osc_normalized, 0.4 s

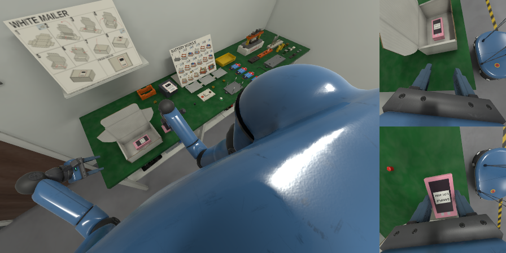R 487 -213 102, 14 -4 -99, -98 10 -14, 55. L 515 219 136, 15 -60 -78, -90 24 -36, 54. Base. Camera 81 -43 800, 39 -32 -86, -63 -77 0

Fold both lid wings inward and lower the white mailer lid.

[0.229, 0.508, 0.005, 0.033, 0.066, 0.084, -0.06, 0.532, -0.013, 0.090, -0.284, 0.387, 0.109, -0.14, 0.000, 0.000, 0.000]
